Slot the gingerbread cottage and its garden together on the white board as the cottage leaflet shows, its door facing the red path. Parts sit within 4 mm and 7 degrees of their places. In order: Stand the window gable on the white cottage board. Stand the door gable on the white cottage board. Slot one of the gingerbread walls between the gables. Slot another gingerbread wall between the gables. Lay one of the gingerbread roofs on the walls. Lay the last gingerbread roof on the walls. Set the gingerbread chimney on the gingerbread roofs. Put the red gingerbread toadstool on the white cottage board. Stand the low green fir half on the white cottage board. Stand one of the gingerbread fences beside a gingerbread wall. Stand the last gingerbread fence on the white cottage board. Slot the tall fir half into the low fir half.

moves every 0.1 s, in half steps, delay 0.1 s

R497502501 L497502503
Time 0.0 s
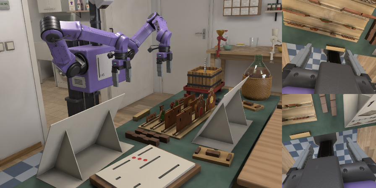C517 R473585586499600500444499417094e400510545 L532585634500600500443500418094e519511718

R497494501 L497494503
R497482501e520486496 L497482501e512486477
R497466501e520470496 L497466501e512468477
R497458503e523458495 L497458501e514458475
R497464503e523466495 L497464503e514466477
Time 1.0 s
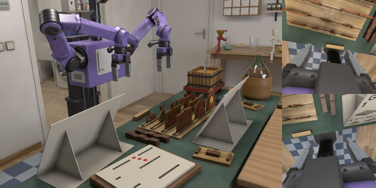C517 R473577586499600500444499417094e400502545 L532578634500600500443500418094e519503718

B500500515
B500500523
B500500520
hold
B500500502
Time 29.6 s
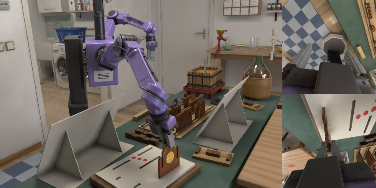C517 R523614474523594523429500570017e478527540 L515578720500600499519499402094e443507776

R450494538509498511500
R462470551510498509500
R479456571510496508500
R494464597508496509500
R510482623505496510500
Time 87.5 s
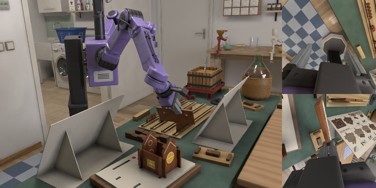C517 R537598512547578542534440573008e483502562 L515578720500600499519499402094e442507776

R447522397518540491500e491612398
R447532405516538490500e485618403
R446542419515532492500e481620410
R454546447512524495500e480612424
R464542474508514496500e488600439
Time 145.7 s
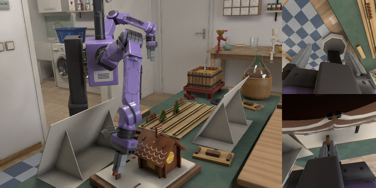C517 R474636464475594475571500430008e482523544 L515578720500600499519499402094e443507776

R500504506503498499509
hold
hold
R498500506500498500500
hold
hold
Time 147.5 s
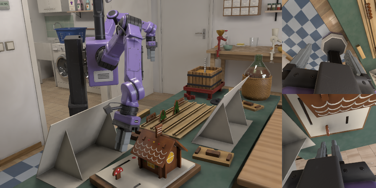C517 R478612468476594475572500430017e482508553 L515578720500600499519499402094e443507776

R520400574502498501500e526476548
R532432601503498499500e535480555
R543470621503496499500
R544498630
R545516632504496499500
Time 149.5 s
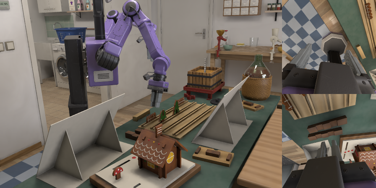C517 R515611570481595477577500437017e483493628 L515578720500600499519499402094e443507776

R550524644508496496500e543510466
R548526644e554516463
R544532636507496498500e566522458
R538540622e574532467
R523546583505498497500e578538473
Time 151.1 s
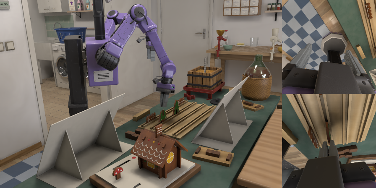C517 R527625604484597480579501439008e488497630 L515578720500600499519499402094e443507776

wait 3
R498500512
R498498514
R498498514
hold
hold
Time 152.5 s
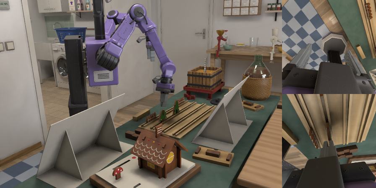C517 R527624605484597480579500439004e488497630 L515578720500600499519499402094e443507776

R499500508
hold
hold
hold
R498498508500498500506
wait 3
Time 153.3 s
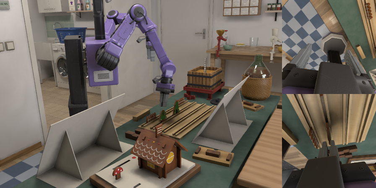C517 R527624605484597479580500439010e488497630 L515578720500600499519499402094e443507776

hold
hold
R497500510502500501508
hold
hold
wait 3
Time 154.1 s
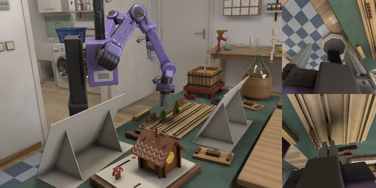C517 R527625605484597480580500439010e488497630 L515578720500600499519499402094e443507776

hold
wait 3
R498510508
R498524508
R496534505
R495538503
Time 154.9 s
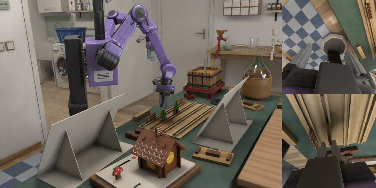C517 R526627605484597480580500439018e489498630 L515578720500600499519499402094e443507776

R493534502
R493528502
R494516504
hold
hold
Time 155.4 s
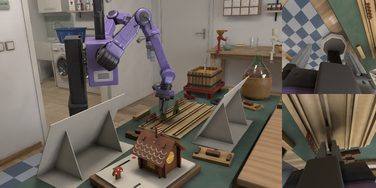C517 R526633604484597480580500439018e495503630 L515578720500600499519499402094e443507776

hold
R498500506
R499502504
hold
R500500506
hold
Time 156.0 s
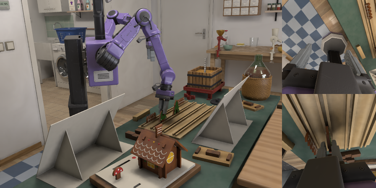C517 R526634603484597480580500439018e495503630 L515578720500600499519499402094e443507776

hold
hold
R498500508501500498491
hold
hold
hold
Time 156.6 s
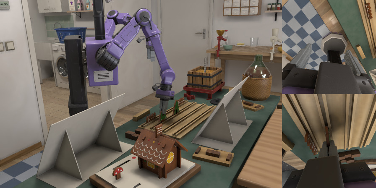C517 R526634603485597480580500439008e495503630 L515578720500600499519499402094e443507776

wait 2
R497484510
R497468510
R497448510
R497434510
R497412510
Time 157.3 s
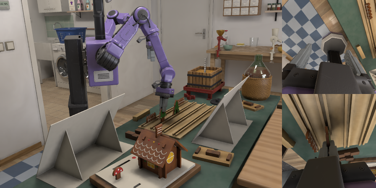C517 R526629603485597480579500439008e492500630 L515578720500600499519499402094e443507776

R497390510
R498374508e452452440
R501368504e453456436
R508368494
R518374478
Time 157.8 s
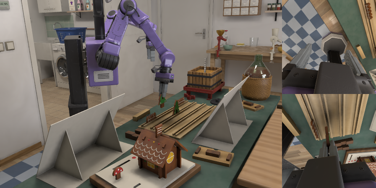C517 R526609603485597480579499439008e474488625 L515578720500600499519499402094e443507776

R536390455
R549412432e551500439
R563440411499502502500e586512437
R566466400e607522430
R567482391e615530417
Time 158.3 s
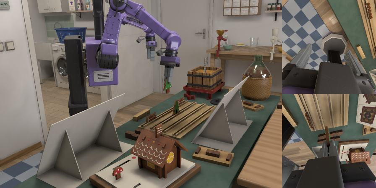C517 R534584591485597480579500439008e467483617 L515578720500600499519499402094e443507776

R560490385498502499500
R548492379
R533492374498502499500
R512492372498502499500
R493492372498504499500
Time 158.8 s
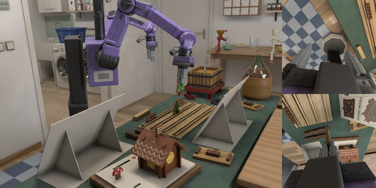C517 R547581566484597481578501438008e479486605 L515578720500600499519499402094e442507776

R472490373
R454490376
R440490382498502499500
R437490391498502499500e530530419
R453492426e539532437
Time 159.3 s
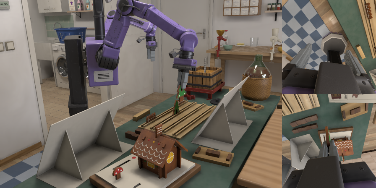C517 R543580541483597481577501436008e478486591 L515578720500600499519499402094e442507776

Re547534452
R492498493
hold
hold
hold
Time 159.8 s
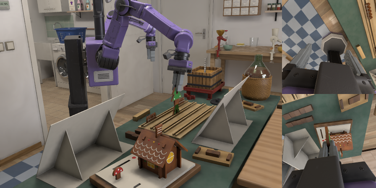C517 R536579528483597481576500435008e477486589 L515578720500600499519499402094e443507776

hold
R499498504
R499498502
hold
hold
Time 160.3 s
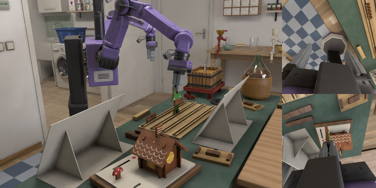C517 R536579528483597481576500435008e477486589 L515578720500600499519499402094e443507776

hold
hold
hold
R474496469500500500500e554536457
R450492427500502500500e560540452
R432490398e561546442
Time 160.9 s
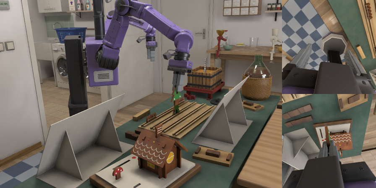C517 R536579526483597481576500435008e477486588 L515578720500600499519499402094e443507776

R428488391500502500500e554550425
R428488391e551554414
R428488391500502500500e548558404
R426490392e549564400
R424492391499502502500e543570394
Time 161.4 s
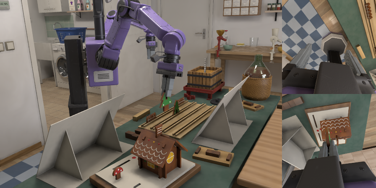C517 R521577502483597482575501433008e480489583 L515578720500600499519499402094e442507776

R423496393499502502500e531574384
R423498395499504502500e527582378
R421502399501504503500e524592375
R422510403e516602373
R425530413503502503500e514614372
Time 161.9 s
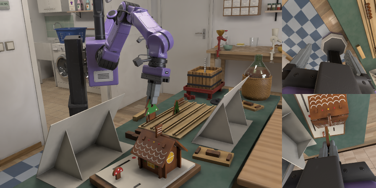C517 R507575480482597483573501431008e480495569 L515578720500600499519499402094e443507776

R427554426506504502500e513626376
R436580445e515628383
R446602466508502502500
R459616489
R470624507
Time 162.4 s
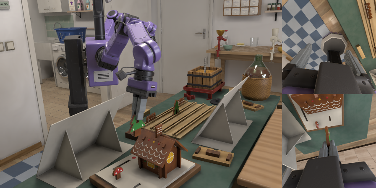C517 R494581458482597484571502430008e480508553 L515578720500600499519499402094e442507776

R478628522
R481628534
R483628539508502502500
R485628541
R485626541508500502500
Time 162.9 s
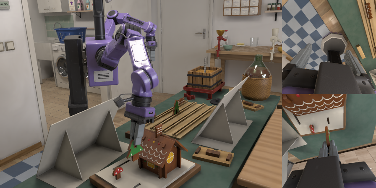C517 R492604453482597483571502430008e481518546 L515578720500600499519499402094e442507776

R486622544
R482604543
R478582541507500504500
R478558541
hold
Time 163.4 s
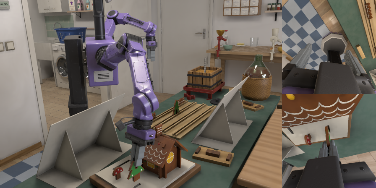C517 R492622453481597483571501429008e482527542 L515578720500600499519499402094e442507776

R479528544509498505500
hold
R476522543
R474524540
R472528539
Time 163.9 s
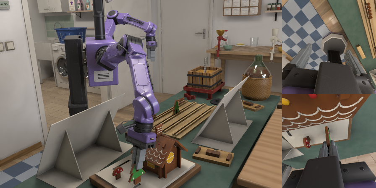C517 R493625453482597482571500430008e482528541 L515578720500600499519499402094e443507776

R471532539506500506500
R468530540
hold
hold
hold
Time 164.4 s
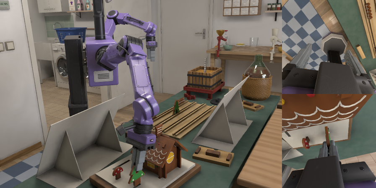C517 R492626453482597481571500430008e482529541 L515578720500600499519499402094e443507776

hold
hold
hold
R474524542
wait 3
R470528541
R468532540
R466536539508500507500
R464534539
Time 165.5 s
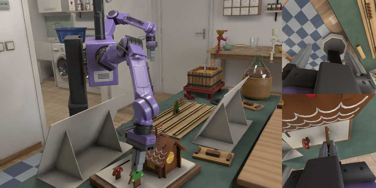C517 R492627453482597481571500430008e482529541 L515578720500600499519499402094e443507776

R463532536508500509500
R463530536
hold
R461520536506500508500
hold
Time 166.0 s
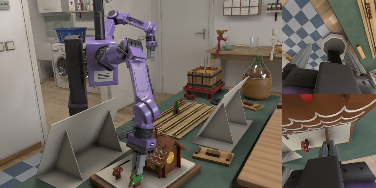C517 R492630453482597482571500430008e482531540 L515578720500600499519499402094e443507776

hold
hold
R461518536508500509509
hold
hold
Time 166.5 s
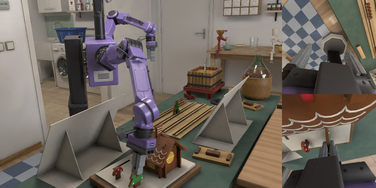C517 R492630453482597482571500430010e482531540 L515578720500600499519499402094e443507776

hold
hold
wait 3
R457516534
hold
hold
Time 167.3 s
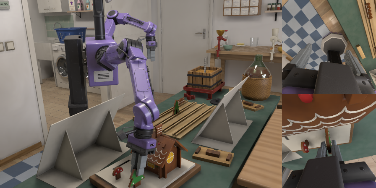C517 R492630453482597482572500430017e482531540 L515578720500600499519499402094e443507776

hold
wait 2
R460516538e477558474
R462518538508498509500e468558471
R464518539e462558469
R466520539e464564467
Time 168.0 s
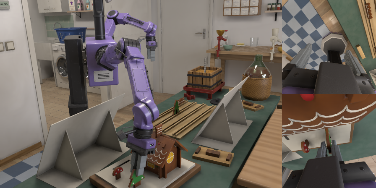C517 R492630453482597482572500430017e480531539 L515578720500600499519499402094e443507776

R472522541508496509500e464566467
R478524543508496507500e466570468
R483518547e475566473
R490500551509496505500e494552481
R501476555510494503500
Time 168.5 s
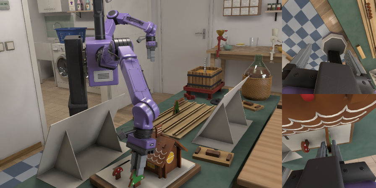C517 R492630453482597482571500430017e473529537 L515578720500600499519499402094e443507776

R504450558
R504430560511496504500
R504412558
R504402558511496506500
R502398564
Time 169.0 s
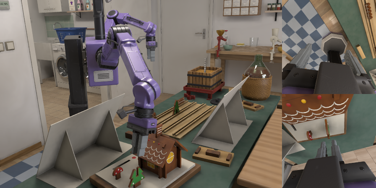C517 R494609454482596480571499430017e471518541 L515578720500600499519499402094e443507776

R502408578508496507500
R507430603504496506500
R510462625502496507500
R514496639500496506500
R512522645500496506500
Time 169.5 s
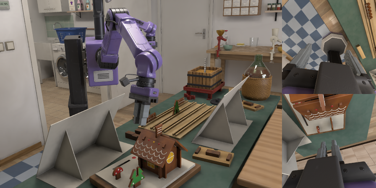C517 R496589465482596478572498431017e469500555 L515578720500600499519499402094e443507776

R513538647500496506500
R513542643498496506500
R513540641498496506500
R514536637496498505500
R514534637496498505500
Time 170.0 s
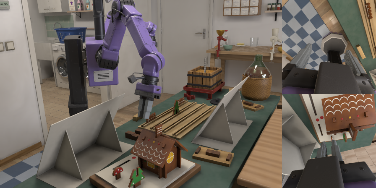C517 R500596497478594474574499433017e474489574 L515578720500600499519499402094e443507776

R514534637496498505500
R515536635498496506500
R514536637498496506500
R514536637496496505500
R516534638
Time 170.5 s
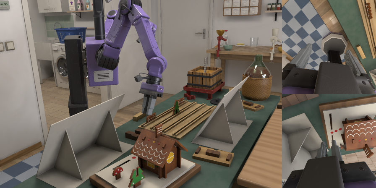C517 R503603525475592470575499434017e481487593 L515578720500600499519499402094e443507776

R516534640497498503500
R518534640499498504500
R518536640498498506500
R517536642499496504500
R516536644499496504500
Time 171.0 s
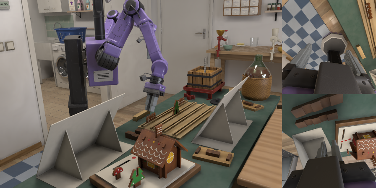C517 R506610553472590466576499436017e485490613 L515578720500600499519499402094e443507776

R516536644499498504500
R516536646499498504500e543538522
R516536646499498504500e546532500
R518536647499498504500e552528481
R516536644499498504500e562530470
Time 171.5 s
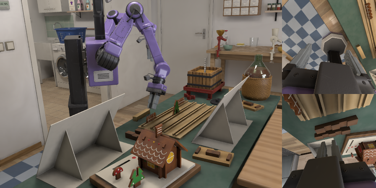C517 R510618581470587461578498438017e485495629 L515578720500600499519499402094e443507776

R516536644501498504500e568534465
R514538639499498504500e576542466
R511544630499498504500e581552472
R504548604e580558473
R497550562501500503500e571554475
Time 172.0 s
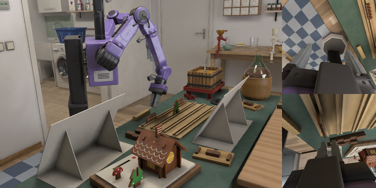C517 R513625606469585457579499439017e492500630 L515578720500600499519499402094e443507776

R490542524e557544472
R489526507
R494512504
hold
hold
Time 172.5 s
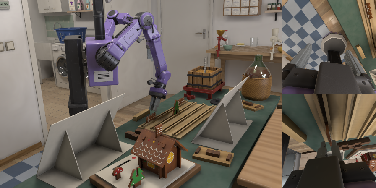C517 R512633612468584457579500439017e497506631 L515578720500600499519499402094e443507776

hold
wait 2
R499500508
R501500511
hold
hold
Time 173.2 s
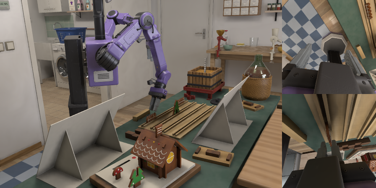C517 R512633613468585458579500439017e498506631 L515578720500600499519499402094e443507776

hold
R498498506500500500492
hold
hold
hold
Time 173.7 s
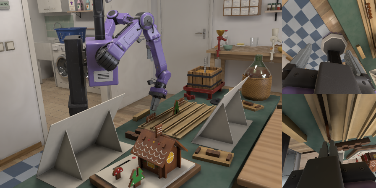C517 R512632613467584457579500439008e498506631 L515578720500600499519499402094e443507776

hold
hold
R498500506500500500503
R498500506500500500503
R498500506501500498496
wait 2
